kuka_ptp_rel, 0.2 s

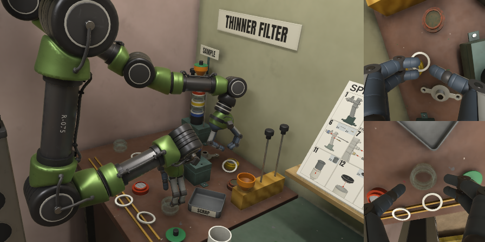R joints 2 -19 124 40 -96 106, 349 -159 61, 0 0 -100, -17 -99 0, 64, tips 0 -41 140, 12 40 141, -12 40 141. L joints -23 50 36 13 -113 0, 643 -77 98, 12 -29 -95, -92 32 -22, 14, tips 0 16 130, 12 -15 130, -12 -15 131. Torso joints 659. Base. Camera -112 -847 695, 52 74 -42, 83 -56 5

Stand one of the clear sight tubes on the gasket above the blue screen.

R: GRIP(63.3)
L: PTP_REL {A1 1.02, A2 -2.16, A3 3.67, A4 5.41, A5 0.10, A6 7.98}
L: GRIP(13.7)
